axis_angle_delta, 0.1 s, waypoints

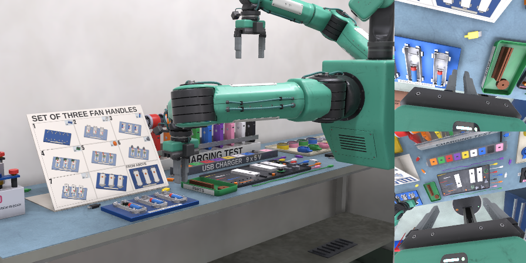R 536 36 1236, 0 0 -100, 0 -100 0, 110. L 466 424 861, 0 0 -100, 1 -100 0, 17. Base. Camera -766 1495 1255, 73 -67 -15, -68 -73 0

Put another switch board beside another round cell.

right position: 0.0 -0.1 0.0; rotation: 0.79 -0.61 0.00 0.1
left position: -0.1 -8.0 0.0; rotation: 0.17 -0.06 -0.98 0.5
base: 0.1 0.0 0.0
